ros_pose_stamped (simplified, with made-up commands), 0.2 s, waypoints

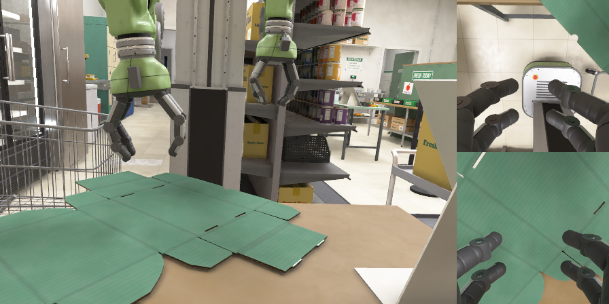R 613 -101 130, 0 15 -99, 1 99 15, 62, tips 18 -39 146, 18 39 146, -18 39 146, -18 -39 146. L 369 150 210, 0 0 -100, 0 -100 0, 30, tips 18 23 146, 18 -23 146, -18 -23 146, -18 23 146. Base. Camera 1178 -14 253, -97 8 -21, 7 100 5
right_pose: {position: {x: 0.6135, y: -0.1011, z: 0.1300}, orientation: {x: 0.006, y: 0.997, z: 0.075, w: 0.002}}
right_gripper: {position: 0.0618}
right_thumb: {thumb_x: 0.0185, thumb_y: -0.0391, thumb_z: 0.1464}
right_index: {index_x: 0.0184, index_y: 0.0386, index_z: 0.1464}
right_middle: {middle_x: -0.0184, middle_y: 0.0385, middle_z: 0.1464}
right_ring: {ring_x: -0.0184, ring_y: -0.0386, ring_z: 0.1461}
left_pose: {position: {x: 0.3694, y: 0.1503, z: 0.2100}, orientation: {x: -1.000, y: 0.000, z: 0.000, w: 0.001}}
left_gripper: {position: 0.0297}
left_thumb: {thumb_x: 0.0184, thumb_y: 0.0228, thumb_z: 0.1463}
left_index: {index_x: 0.0184, index_y: -0.0229, index_z: 0.1462}
left_middle: {middle_x: -0.0184, middle_y: -0.0229, middle_z: 0.1462}
left_ring: {ring_x: -0.0184, ring_y: 0.0229, ring_z: 0.1462}
base: {forward: 0.0000, left: 0.0000, turn_left: 0.000}

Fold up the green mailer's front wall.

right_pose: {position: {x: 0.6526, y: -0.0814, z: 0.1108}, orientation: {x: -0.003, y: 1.000, z: 0.010, w: 0.001}}
right_gripper: {position: 0.0700}
right_thumb: {thumb_x: 0.0185, thumb_y: -0.0429, thumb_z: 0.1464}
right_index: {index_x: 0.0184, index_y: 0.0433, index_z: 0.1464}
right_middle: {middle_x: -0.0184, middle_y: 0.0432, middle_z: 0.1464}
right_ring: {ring_x: -0.0184, ring_y: -0.0432, ring_z: 0.1461}
left_pose: {position: {x: 0.3694, y: 0.1505, z: 0.2098}, orientation: {x: -1.000, y: 0.000, z: 0.000, w: 0.000}}
left_gripper: {position: 0.0301}
left_thumb: {thumb_x: 0.0184, thumb_y: 0.0230, thumb_z: 0.1463}
left_index: {index_x: 0.0184, index_y: -0.0235, index_z: 0.1464}
left_middle: {middle_x: -0.0184, middle_y: -0.0235, middle_z: 0.1464}
left_ring: {ring_x: -0.0184, ring_y: 0.0235, ring_z: 0.1464}
base: {forward: 0.0000, left: 0.0002, turn_left: 0.000}
